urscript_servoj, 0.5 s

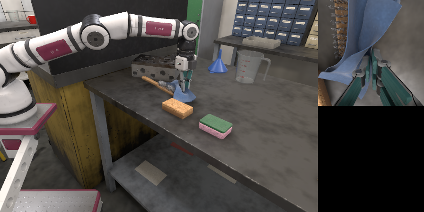R joints 86 66 19 32 -17 83 62, 430 -717 893, 0 -1 -100, 66 -75 1, 2. Torso joints 316. Camera -402 -585 1281, 86 -2 -50, -2 -100 1
servoj([1.5079, 1.1472, 0.3290, 0.5615, -0.2981, 1.4482, 1.0864])
rq_move(250)
set_torso([0.316])

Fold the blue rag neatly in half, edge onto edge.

servoj([1.5419, 1.1536, 0.3712, 0.5610, -0.2524, 1.3074, 1.0515])
rq_move(245)
